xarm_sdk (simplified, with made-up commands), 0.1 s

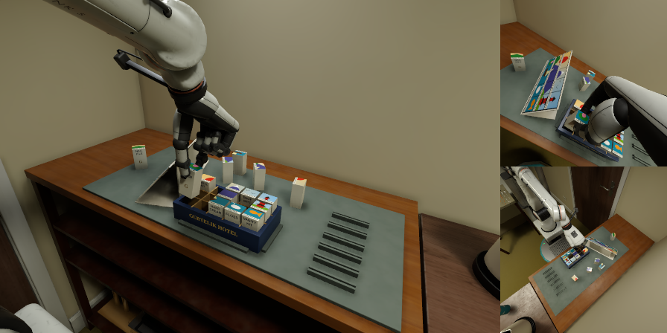R 503 84 147, -13 13 -98, 99 1 -13, 13, tips 21 42 176, 22 88 178, 10 64 89, -14 60 80, -31 59 73. Base. Camera 80 -277 436, 79 40 -46, 47 -88 5
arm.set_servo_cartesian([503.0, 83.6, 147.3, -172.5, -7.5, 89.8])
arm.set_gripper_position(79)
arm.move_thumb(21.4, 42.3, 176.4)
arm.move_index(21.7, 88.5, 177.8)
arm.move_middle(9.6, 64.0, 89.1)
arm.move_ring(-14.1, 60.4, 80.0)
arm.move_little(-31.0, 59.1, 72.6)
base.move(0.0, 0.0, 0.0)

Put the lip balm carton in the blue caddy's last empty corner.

arm.set_servo_cartesian([503.0, 83.7, 137.1, -170.7, -7.7, 90.1])
arm.set_gripper_position(0)
arm.move_thumb(22.4, 51.7, 174.4)
arm.move_index(22.8, 79.8, 175.4)
arm.move_middle(9.6, 64.0, 89.0)
arm.move_ring(-14.7, 60.1, 80.4)
arm.move_little(-30.3, 58.9, 72.8)
base.move(0.0, -0.1, 0.0)
